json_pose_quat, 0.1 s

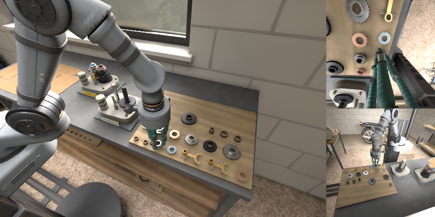R 319 -390 36, -1 1 -100, -60 -80 0, 27. Base. Camera 27 -577 557, 63 33 -70, 43 -90 -4
{"arm": {"position": [0.319, -0.390, 0.036], "rotation": [0.002, -0.948, 0.318, 0.003], "gripper": 0.027}, "base": [0.000, 0.000, 0.000]}

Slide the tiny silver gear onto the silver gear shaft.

{"arm": {"position": [0.319, -0.389, 0.042], "gripper": 0.018}}
